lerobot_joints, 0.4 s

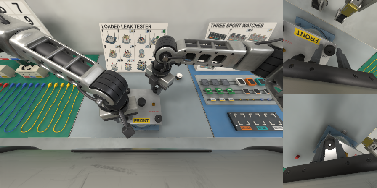R joints 78 30 -89 112 -102 89 129, 369 -70 146, 0 0 -100, -72 -69 0, 28. L joints 95 24 -110 138 -100 75 128, 229 70 146, 0 1 -100, -23 97 1, 40. Torso joints 464. Base. Head 0 58. Camera 109 0 523, 53 0 -85, 0 -100 0
{"right_j1.pos": 77.8, "right_j2.pos": 30.0, "right_j3.pos": -89.0, "right_j4.pos": 112.5, "right_j5.pos": -101.7, "right_j6.pos": 89.1, "right_j7.pos": 128.5, "right_grip.pos": 26, "left_j1.pos": 95.1, "left_j2.pos": 24.2, "left_j3.pos": -110.5, "left_j4.pos": 138.5, "left_j5.pos": -100.4, "left_j6.pos": 74.7, "left_j7.pos": 128.1, "left_grip.pos": 37, "t1.pos": 464.2, "forward.pos": 0.0, "left.pos": 0.0, "turn_left.pos": 0.0, "pan.pos": 0.0, "tilt.pos": 57.9}

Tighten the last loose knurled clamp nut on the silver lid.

{"right_j1.pos": 77.4, "right_j2.pos": 29.9, "right_j3.pos": -88.6, "right_j4.pos": 112.5, "right_j5.pos": -102.2, "right_j6.pos": 89.6, "right_j7.pos": 155.2, "right_grip.pos": 37, "left_j1.pos": 93.3, "left_j2.pos": 25.0, "left_j3.pos": -109.3, "left_j4.pos": 138.8, "left_j5.pos": -101.6, "left_j6.pos": 76.2, "left_j7.pos": 154.2, "left_grip.pos": 16, "t1.pos": 464.5, "forward.pos": 0.1, "left.pos": 0.0, "turn_left.pos": 0.0, "pan.pos": 0.1, "tilt.pos": 58.0}
